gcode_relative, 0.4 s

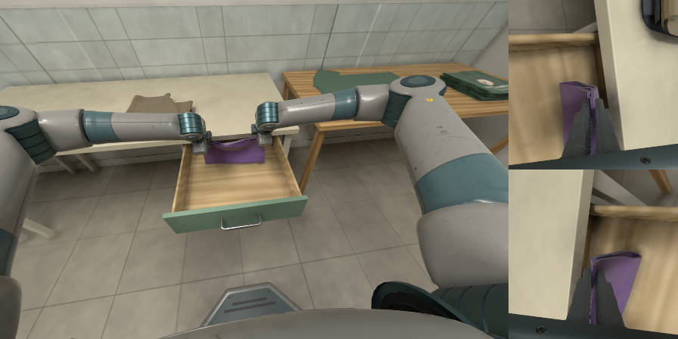R 743 -119 825, 61 0 -79, -79 0 -61, 7. L 749 119 807, 62 0 -79, 79 0 62, 8. Base. Head -8 48. Camera 134 -11 1305, 66 -9 -75, -14 -99 0

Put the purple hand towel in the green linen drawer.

T1 G91 G1 X-5.0 Y0.3 Z-6.1 A0.0 B0.0 C0.0 S6.1
T2 G91 G1 X-4.6 Y-0.5 Z-7.4 A0.0 B0.0 C0.0 S4.1
